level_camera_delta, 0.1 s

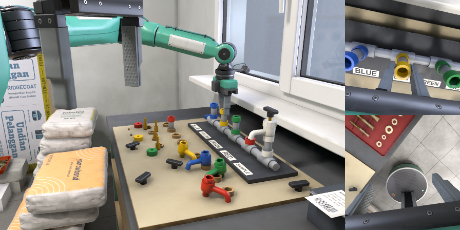R -77 59 325, 0 100 0, -41 0 -91, 110. L 183 292 1037, 1 100 1, 28 1 -96, 29. Base. Camera 403, 0 28 96, 100 2 0

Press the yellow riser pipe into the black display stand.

R505501503500500500500 L502502501500500500510 B500500499
